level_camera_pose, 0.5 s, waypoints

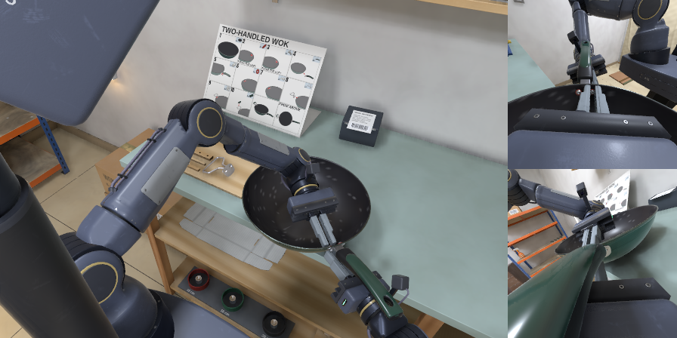R 178 679 458, -45 2 89, 85 32 42, 7. L 169 660 487, 28 22 -93, -96 5 -28, 8. Base. Camera 746, 0 67 74, 100 0 0
R544670364455502589585532542007 L542665372528522407404505472008 B500500500

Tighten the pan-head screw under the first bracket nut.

R544669365447498585571554546004 L543665370528521406404505473006
